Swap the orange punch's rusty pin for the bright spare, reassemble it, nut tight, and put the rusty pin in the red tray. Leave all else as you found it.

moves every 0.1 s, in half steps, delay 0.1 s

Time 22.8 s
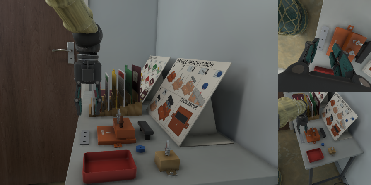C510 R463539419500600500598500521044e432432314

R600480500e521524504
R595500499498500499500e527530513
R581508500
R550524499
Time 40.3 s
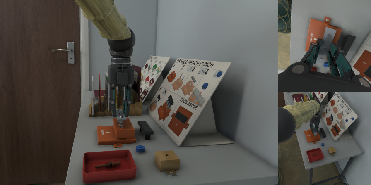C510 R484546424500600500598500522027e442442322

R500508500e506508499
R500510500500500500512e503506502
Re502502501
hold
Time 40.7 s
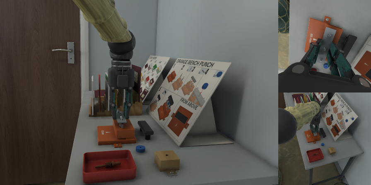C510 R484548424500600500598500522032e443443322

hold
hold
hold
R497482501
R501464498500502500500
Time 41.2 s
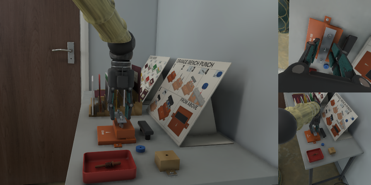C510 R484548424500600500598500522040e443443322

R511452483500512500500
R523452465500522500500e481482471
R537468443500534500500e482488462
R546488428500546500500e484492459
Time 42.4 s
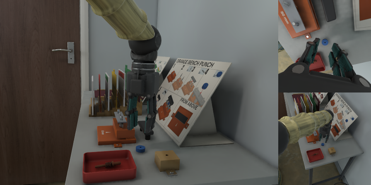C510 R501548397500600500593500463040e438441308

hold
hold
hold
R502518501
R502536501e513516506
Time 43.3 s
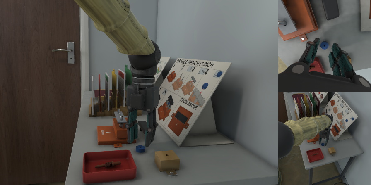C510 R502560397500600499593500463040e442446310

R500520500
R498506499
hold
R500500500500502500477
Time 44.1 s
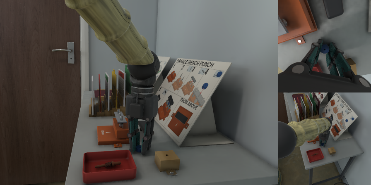C510 R502563397500600499592499462022e443447311

R500500500500500500492
hold
hold
R500478500
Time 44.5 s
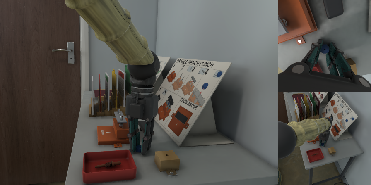C510 R502564396500600499592500462022e443447311

R499452502e486484489
R498424503e479474484
R496410507e473466490
R484410528e473462504
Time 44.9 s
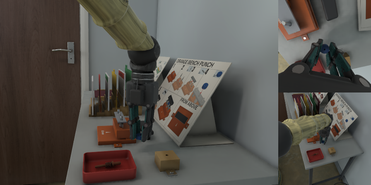C510 R501549397501600500592499462022e438441308

R470422550500498500500
R457450570
R447478583
R446494589e503484559
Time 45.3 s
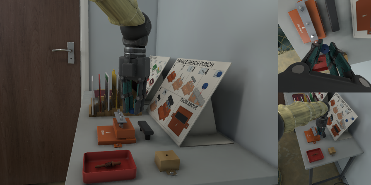C510 R494537409501600499593499463022e435435313

R449500584
R463516557
R478526531
R491520513
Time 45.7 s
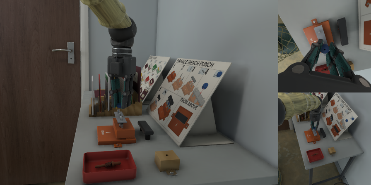C510 R485539424501600499593499463022e435432326

hold
hold
hold
hold
R500504500
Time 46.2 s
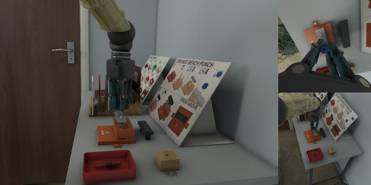C510 R484541425501600500593499463022e436433328

R498508499
R500510500
R500508500
R499508502
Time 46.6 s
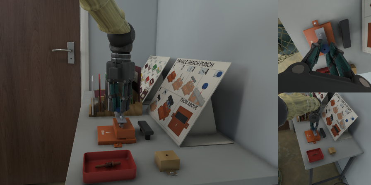C510 R484542425501600499593499463022e437433328

R499508502
R500508500
R500508500
R500508500
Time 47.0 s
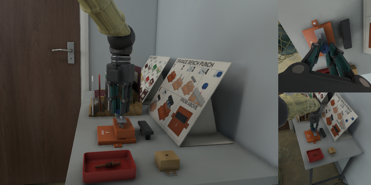C510 R484544425501600500593499463022e437434328

R499508502
R499506502
hold
hold
R500504500500520500500e498498503
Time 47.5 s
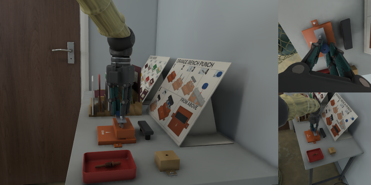C510 R484545425501600499593499463022e437434329

R500504500500542500500
R500504500500562500500
R500504500500574500500e478470531
R500504500500578500500
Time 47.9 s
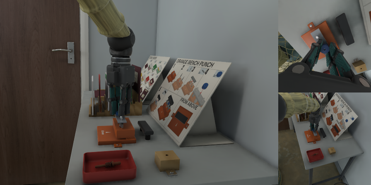C510 R484545425501600500578499438022e435431332

R500504500500578500500
R500504500500568500500e478474534
R500504500500552500510
R500504500500528500506
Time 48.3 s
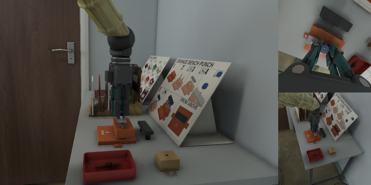C510 R484545425500600500529500404022e429423341

hold
R501498498500502500500
hold
hold
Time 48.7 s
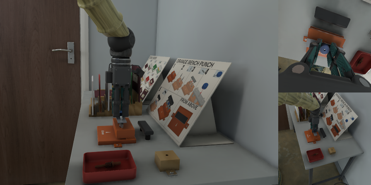C510 R484546425500600500521500402028e428423341

hold
R479500503
R460500503
R454498494
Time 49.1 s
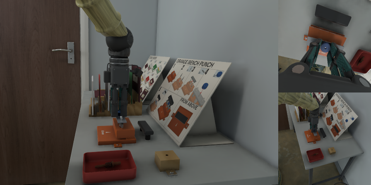C510 R481546425500600500521499402029e428422342

R460498489
R493498488
R532502494e519518489
R565502506
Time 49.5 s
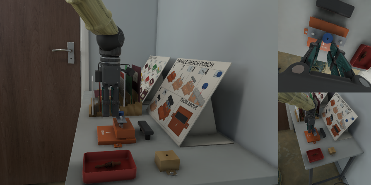C510 R478545423501600500521500402029e426420340

R581502511
R570502516
R547502516498500499500
R507502512
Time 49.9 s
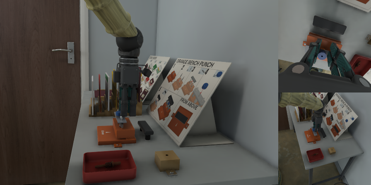C510 R492546426499600500521500402028e432426343

R467500507e487488501
R436496497e474474488
R419496489
R428496487
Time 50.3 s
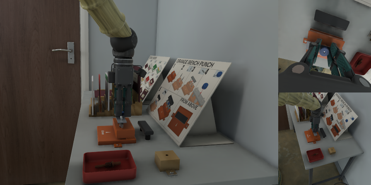C510 R484546425501600499522499402029e429424343

R451498488
R493498488
R531500492
R563502505e532530499
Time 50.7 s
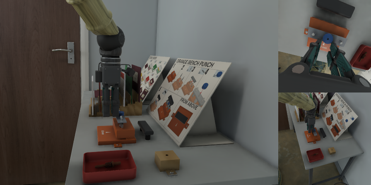C510 R477545423501600500522499402029e424419340

R578502512e540538509
R570502516
R548502514
R507500512
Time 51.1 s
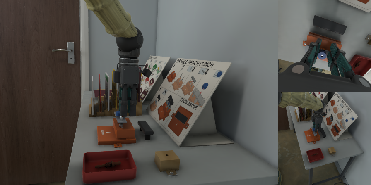C510 R492546426499600500522500402028e432427343

R467500510
R437498498
R419498489e467466481
R427498484
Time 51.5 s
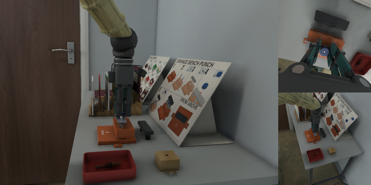C510 R484546425501600499522499402029e429423344

R449498487
R492498490
R533498493
R564502503
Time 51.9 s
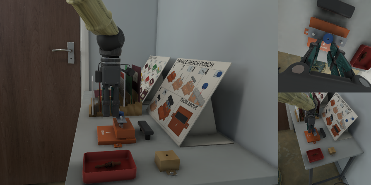C510 R477545423501600499522499402028e425419340

R578502512e538538510
R571502515
R548502514
R507500512
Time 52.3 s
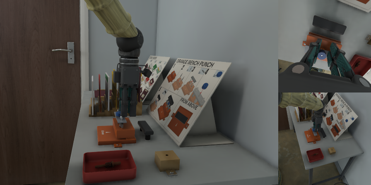C510 R491546426499600500522500402028e432426342

R466498509
R437498498
R419498489e466466483
R426498486
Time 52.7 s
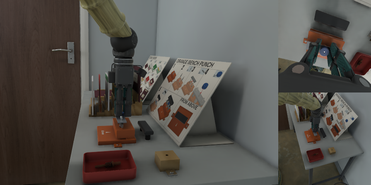C510 R484546425500600499522499402029e429423343

R449498487
R492496490
R533498493
R564502503
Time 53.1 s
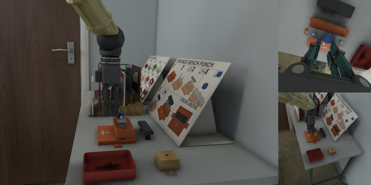C510 R477545423501600499522499402028e424419340

R579504510e538538510
R571502515e534536514
R554502516
R511502512
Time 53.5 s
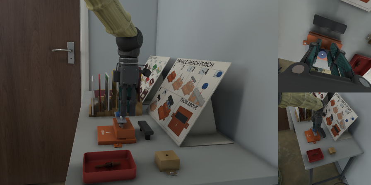C510 R491546426498600500522500402029e432426341

R469500508
R436498497
R417498489e465462485
R424498485
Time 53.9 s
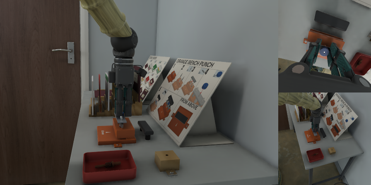C510 R484546425501600499522499402029e429423343

R441498484
R494494491
R552500500
R551506506
